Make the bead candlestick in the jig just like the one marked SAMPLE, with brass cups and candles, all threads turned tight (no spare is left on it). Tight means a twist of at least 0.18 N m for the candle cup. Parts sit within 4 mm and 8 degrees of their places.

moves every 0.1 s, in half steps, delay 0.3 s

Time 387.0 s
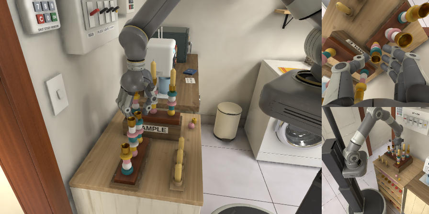C529 R480599420500600500416500446030t500472676i530525679m500525678r470525678e551461413

Rt500517491i500495497m500490495r500496497
Rt500523489i500490496m500486495r500491496
Rt500520490m500485495r500492497
Rt500521491i500493498m500481494r500492498
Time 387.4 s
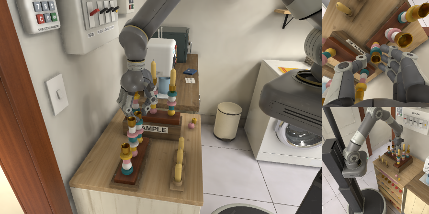C529 R480599420500600500416500446024t500477675i530519677m500525678r470520677e551461413

R502498499t500519492m500479494
R502498499499500498500
R503498501i500498500m500477494r500498500
R503498501500504500500t500519492i500498500m500477493
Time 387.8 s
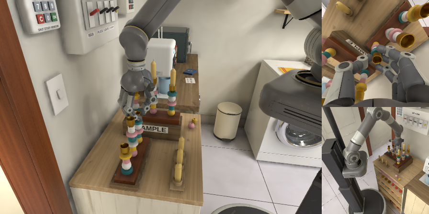C529 R480599420500600500416500446023t500481673i530510674m500527678r470510674e551461414

R502498499500528500500m500476493r500499500
R502498499502556499500e493498470
R501498497501578497500t500519492i500499500m500475493r500498500
R501498497501592497500
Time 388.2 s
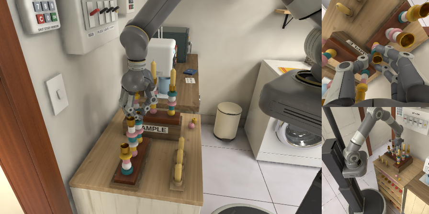C529 R481599420499600499411499455023t500482674i530508674m500527679r470508674e551461413

R501498497500596500500t500519492i500499500m500474492
R499498498500598500500
R499500498501598497500
R499500498501598497500
